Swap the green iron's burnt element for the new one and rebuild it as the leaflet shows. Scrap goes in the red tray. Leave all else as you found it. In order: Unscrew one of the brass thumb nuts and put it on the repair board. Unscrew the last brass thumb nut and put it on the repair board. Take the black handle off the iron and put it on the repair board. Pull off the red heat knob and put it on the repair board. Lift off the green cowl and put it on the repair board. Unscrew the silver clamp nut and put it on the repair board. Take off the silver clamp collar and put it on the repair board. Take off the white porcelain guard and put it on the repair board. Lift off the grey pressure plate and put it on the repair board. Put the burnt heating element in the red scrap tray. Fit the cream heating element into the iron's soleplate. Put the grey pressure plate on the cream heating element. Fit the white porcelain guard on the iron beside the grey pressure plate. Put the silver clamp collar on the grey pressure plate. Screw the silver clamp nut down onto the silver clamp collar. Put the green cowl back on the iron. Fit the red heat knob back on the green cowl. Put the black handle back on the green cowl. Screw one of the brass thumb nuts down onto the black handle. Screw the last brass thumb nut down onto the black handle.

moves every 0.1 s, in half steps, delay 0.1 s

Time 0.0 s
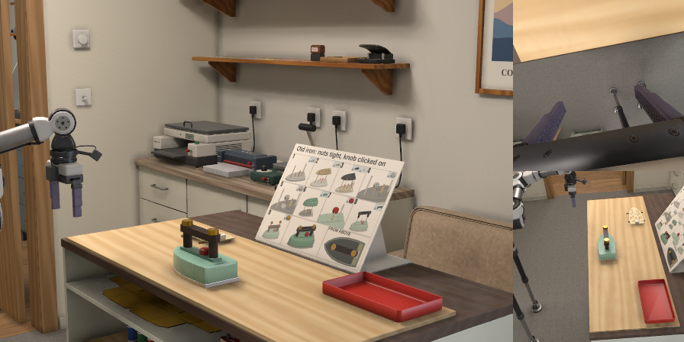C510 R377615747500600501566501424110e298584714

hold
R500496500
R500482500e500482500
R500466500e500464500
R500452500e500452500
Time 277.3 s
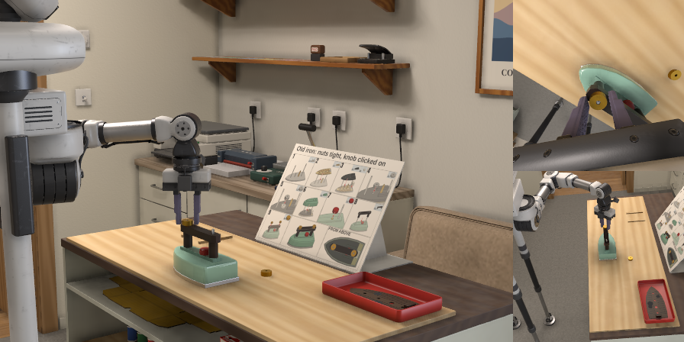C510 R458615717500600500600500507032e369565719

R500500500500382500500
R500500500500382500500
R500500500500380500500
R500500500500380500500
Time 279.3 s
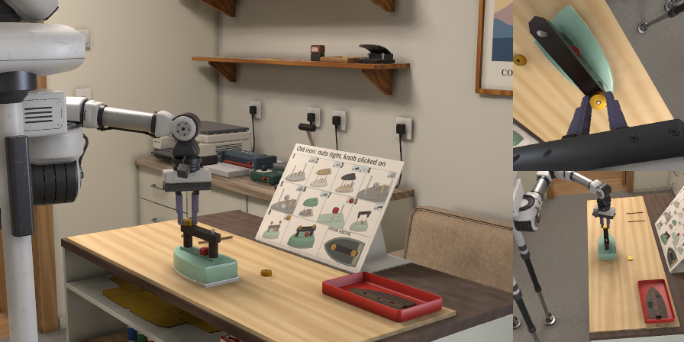C510 R458615717500600500403500476023e369547716

R500500500500572500492
R502500501498608499500
R502500501498620499500
R502500501499622497500
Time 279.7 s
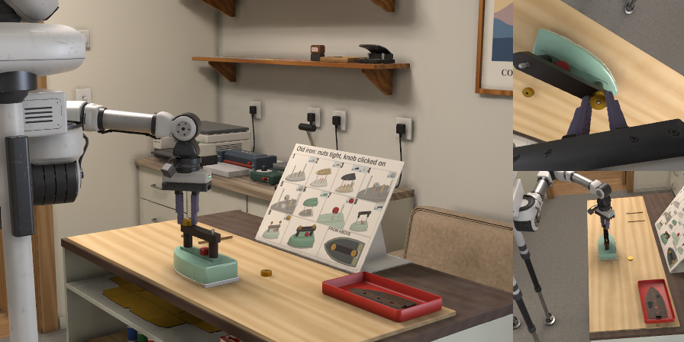C510 R458615717500600500405500530023e369550716

R502500501501622498500
R502500501499622497500
R502500501499620497500
R502500501499620497500
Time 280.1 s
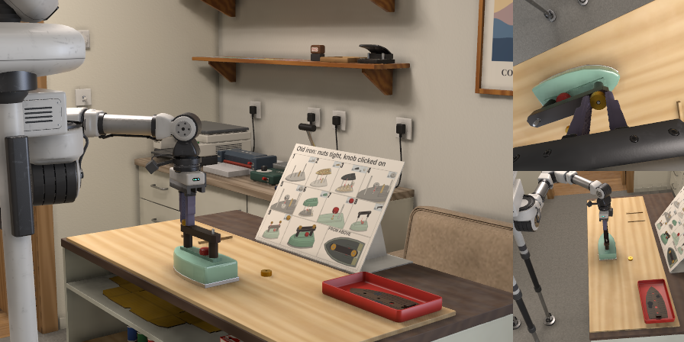C510 R458615717499600500462500592023e369555717

R502500501499622497500
R502500501499622497500
R500500500498622499500
R500500500500622500500
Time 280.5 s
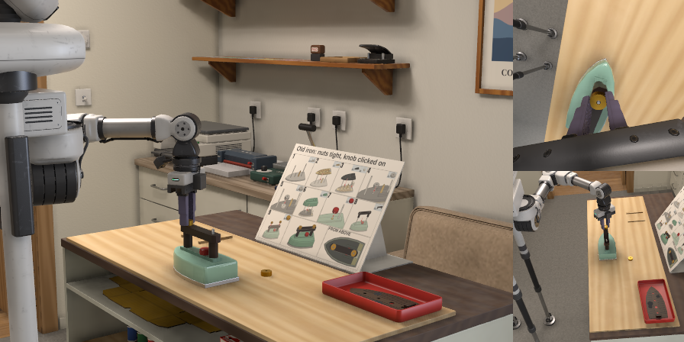C510 R458615717500600500546500589023e369560718

R500500500500622500500
R500500500498602499500
R500500500498570499500e499518502
R500500500500546500500
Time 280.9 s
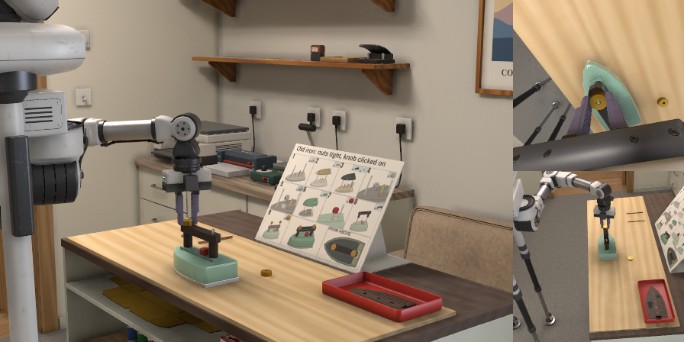C510 R458615717500600500595500531023e369563719

R500500500500536500500
R500500500500534500500
R500500500501536498500
R500500500501536498500
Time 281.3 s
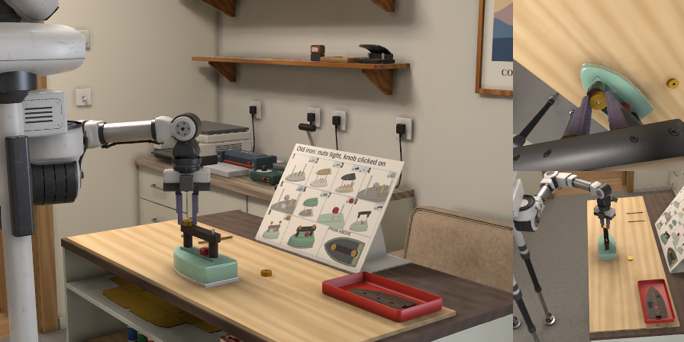C510 R458615717500600500600500505023e369565719

R500500500500536500500
R500500500498530499500
R500500500498522499500
R500500500500516500500
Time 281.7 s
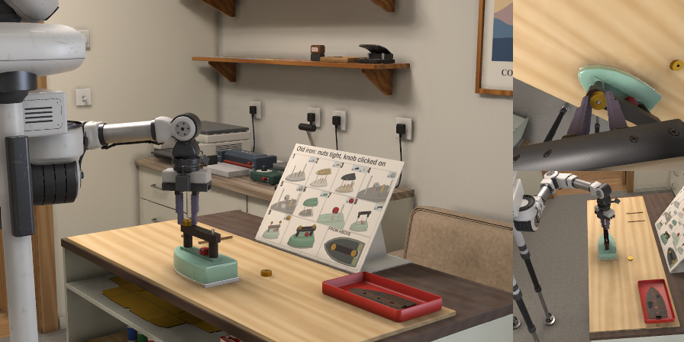C510 R458615717500600500598500482023e369566719

R500500500500512500500
R500500500500512500500
R500500500500514500500
R500500500500514500500
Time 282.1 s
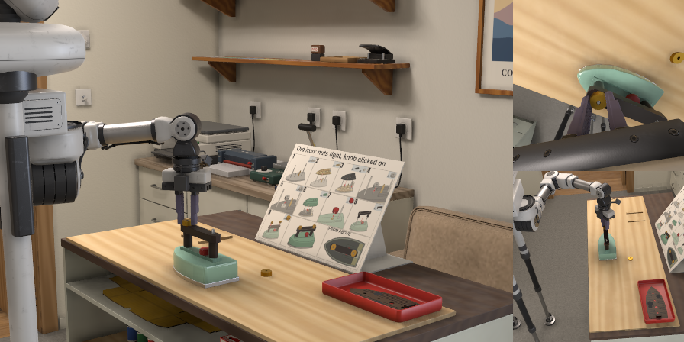C510 R458615717500600500596500473023e369567719

R500500500500512500500
R500500500500512500500
R500500500500496500500
hold
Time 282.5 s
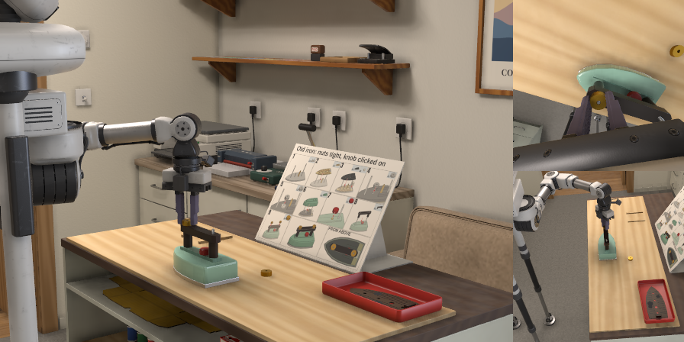C510 R458615717500600500594500466023e369567719

hold
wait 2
R500500500500498500515
hold
hold
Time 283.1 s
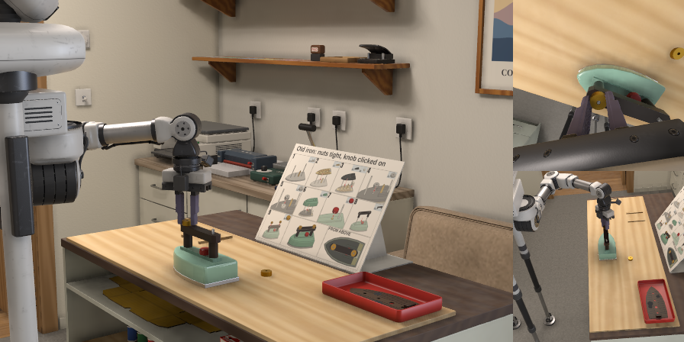C510 R458615717500600500595500470025e369567719

hold
hold
hold
R500488500
R500468500
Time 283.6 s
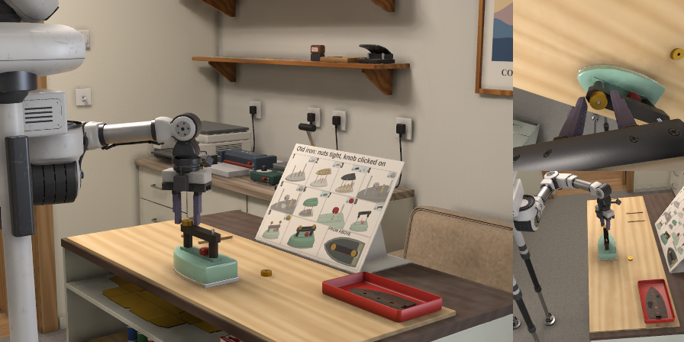C510 R458615717500600500595500470038e369567719

R521456494500490500500
R557456487500472500500
R588476479500458500500
R605502476500452500500
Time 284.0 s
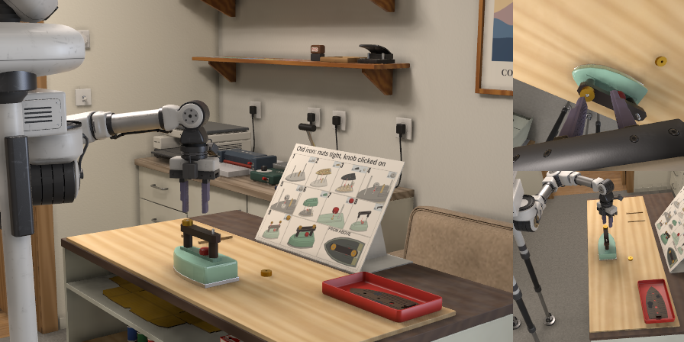C510 R465607716500600500599500483038e375562720

R609526474500450500500
R608540475500450500500
R602554476500450500500
R595568476500450500500
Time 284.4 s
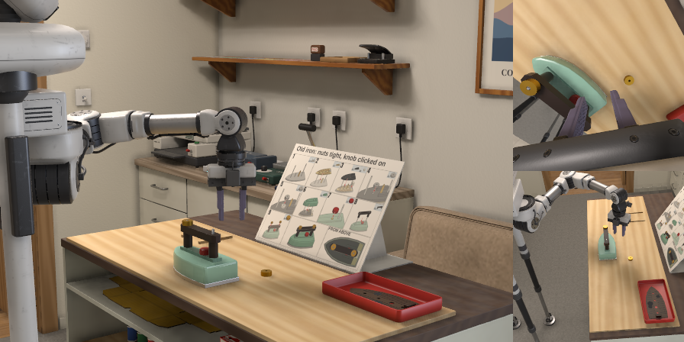C510 R488613711500600500598500518038e397559724

R580578481501454498500
R562580486501458498500
R542576492501462498500
R525566495501470498500
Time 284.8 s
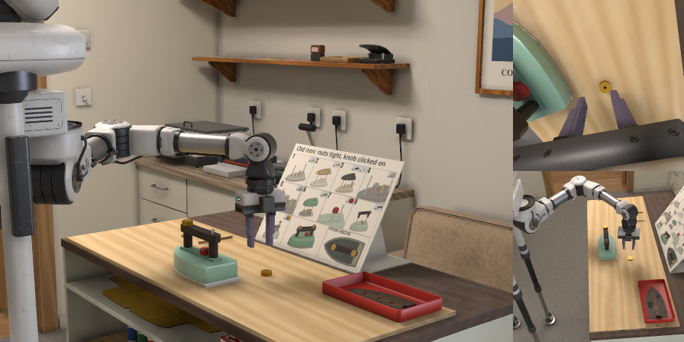C510 R503628707500600500587500549038e414565723

R511552498500478500500
R506534499500486500500e504526501
R502520501
R500508500501498498500
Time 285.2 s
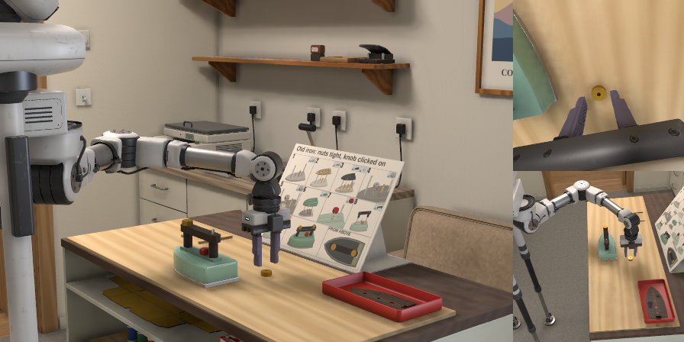C510 R506638707500600500579500561038e418571723

hold
hold
hold
R500514500
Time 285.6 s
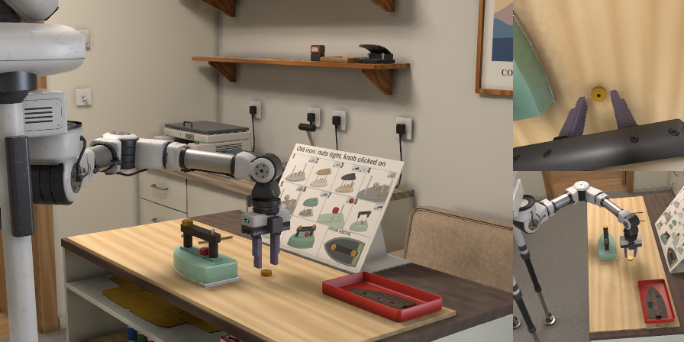C510 R506638707500600500579500561038e418572723

R502528501499500502500
R500530500
R500520500
hold
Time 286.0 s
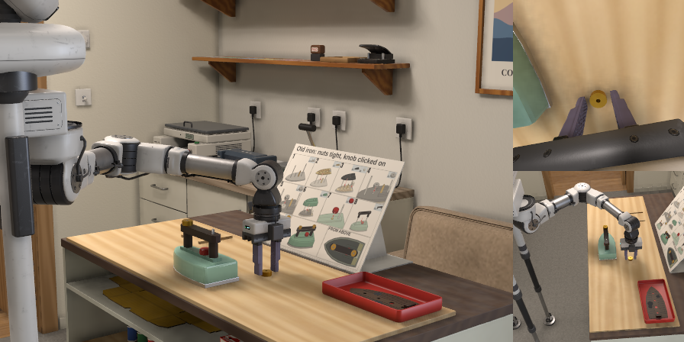C510 R506643707499600500579501561038e419574723

R500502500
R500500500500500500478
hold
hold
hold
